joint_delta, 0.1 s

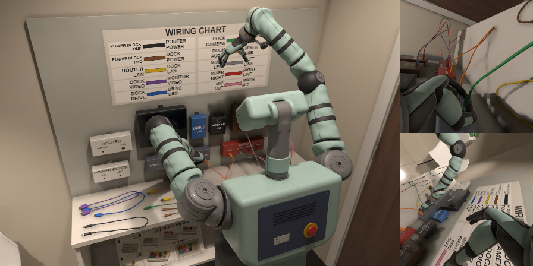R joints 141 44 -68 49 144 -117 -1, 535 -81 606, 44 -29 -85, 27 94 -19, 81, tips 13 -10 103, 18 89 104, 3 90 105. L joints 119 36 -137 85 58 15 10, 617 50 95, 52 -3 -86, 4 100 -1, 6, tips 14 -25 91, 15 -50 92, 5 -38 53. Torso joints 204. Base. Camera -505 451 921, 82 -31 -48, -35 -94 1

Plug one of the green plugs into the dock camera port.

R497500500502498503499500t500500500i500500500 L507479476477463524541494t502489495i502510494m500500500 T501 B500500500
